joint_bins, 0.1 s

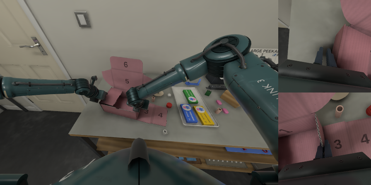R joints 103 2 -126 98 70 -65 121, 472 -9 24, 45 -13 -89, -29 -96 0, 3. L joints 99 51 -123 105 65 -42 54, 534 229 32, 46 -14 -87, -25 -97 3, 13. Torso joints 329. Base. Head 0 43. Camera 111 0 482, 73 0 -68, 0 -100 0

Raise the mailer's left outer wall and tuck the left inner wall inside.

128 128 128 128 128 128 128 0 126 130 131 119 158 135 98 39 128 128 128 128 128 128
